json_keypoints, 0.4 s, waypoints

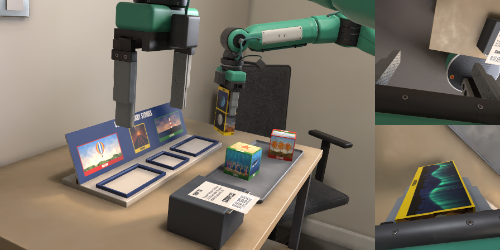R 689 -222 120, 0 0 -100, -75 67 0, 69. L 512 480 282, 0 0 -100, 0 -100 0, 110. Base. Camera 260 883 401, 43 -86 -28, -88 -47 9
{"right": {"points": [688.7, -222.2, 239.9, 722.1, -251.6, 119.9, 655.4, -192.1, 120.0]}, "left": {"points": [512.1, 479.9, 401.9, 511.9, 414.7, 282.0, 511.8, 544.7, 281.8]}, "base": [0.0, 0.0, 0.000]}

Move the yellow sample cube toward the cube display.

{"right": {"points": [728.2, -238.7, 217.5, 770.3, -244.7, 97.7, 687.4, -233.3, 97.3]}, "left": {"points": [511.8, 479.8, 402.0, 511.7, 414.7, 282.0, 511.6, 544.7, 282.0]}, "base": [0.0, 0.2, 0.000]}
